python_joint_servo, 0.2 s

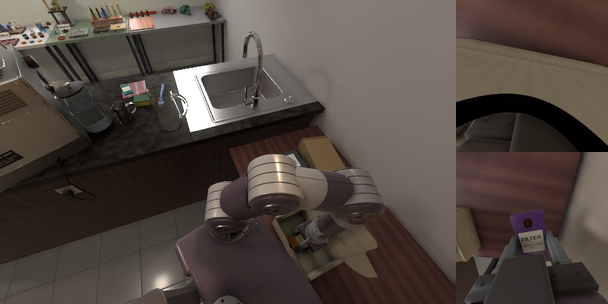R joints 27 6 54 108 0 12 -29, 296 -308 907, 0 0 -100, 4 -100 0, 55. L joints -35 33 56 84 -2 6 27, 320 7 796, 1 0 -100, -17 -99 0, 72. Torso joints 758. Base. Head 57 54. Camera -19 60 1624, 31 49 -81, 84 -54 0
right.servo_j([0.466, 0.100, 0.951, 1.877, 0.005, 0.208, -0.512])
right.gripper.move(0.055)
left.servo_j([-0.611, 0.571, 0.977, 1.469, -0.027, 0.111, 0.467])
left.gripper.move(0.072)
torso.move(0.758)
base.move(0.000, 0.000, 0.000)
head.move(1.001, 0.948)

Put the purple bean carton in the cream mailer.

right.servo_j([0.467, 0.097, 0.952, 1.880, 0.006, 0.206, -0.513])
right.gripper.move(0.053)
left.servo_j([-0.609, 0.471, 0.963, 1.543, -0.022, 0.150, 0.460])
head.move(1.000, 0.949)
